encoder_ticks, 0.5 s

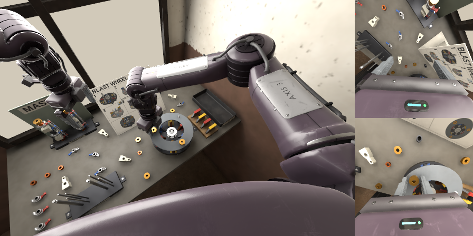R joints 92 5 -110 82 -71 5 119, 466 24 905, 0 0 -100, 75 -66 0, 36. L joints 122 44 -124 97 -76 20 29, 511 258 1050, 0 0 -100, 94 -34 0, 110. Torso joints 779. Base. Camera 127 -13 1478, 55 -12 -83, -21 -98 0
3096,2104,797,2983,1244,2099,3403,36,3432,2543,632,3151,1188,2281,2382,110,779,0,0,2048

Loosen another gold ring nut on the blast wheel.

3066,2110,834,2969,1211,2071,3715,36,3430,2544,631,3151,1190,2280,2382,110,780,0,0,2048
